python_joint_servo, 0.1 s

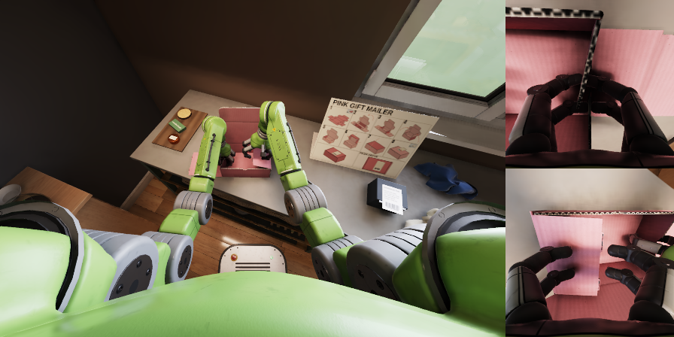R joints -16 6 52 53 141 136 58, 539 -14 100, 0 20 -98, -1 98 20, 45, tips 18 -30 130, 18 31 131, -18 31 130, -18 -31 130. L joints -6 10 33 59 45 -127 -40, 557 147 15, 1 -1 -100, 2 100 -1, 0, tips 19 -3 137, 18 -17 142, -18 -8 124, -18 9 124. Torso joints 717. Base. Head 0 60. Camera 99 1 747, 50 0 -87, 0 -100 0
right.servo_j([-0.280, 0.100, 0.901, 0.921, 2.463, 2.365, 1.017])
right.gripper.move(0.045)
right.move_thumb(0.018, -0.030, 0.130)
right.move_index(0.018, 0.031, 0.131)
right.move_middle(-0.018, 0.031, 0.130)
right.move_ring(-0.018, -0.031, 0.130)
left.servo_j([-0.104, 0.180, 0.571, 1.029, 0.792, -2.216, -0.697])
left.gripper.move(0.000)
left.move_thumb(0.019, -0.003, 0.137)
left.move_index(0.018, -0.017, 0.142)
left.move_middle(-0.018, -0.008, 0.124)
left.move_ring(-0.018, 0.009, 0.124)
torso.move(0.717)
base.move(0.000, 0.000, 0.000)
head.move(0.002, 1.049)

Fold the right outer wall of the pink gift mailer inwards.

right.servo_j([-0.279, 0.099, 0.893, 0.927, 2.478, 2.357, 1.022])
right.move_thumb(0.018, -0.031, 0.130)
right.move_index(0.018, 0.031, 0.130)
right.move_ring(-0.018, -0.030, 0.131)
left.servo_j([-0.108, 0.185, 0.564, 1.023, 0.787, -2.207, -0.697])
left.move_thumb(0.018, -0.014, 0.129)
left.move_index(0.018, -0.002, 0.137)
left.move_middle(-0.018, 0.001, 0.119)
left.move_ring(-0.018, -0.001, 0.118)
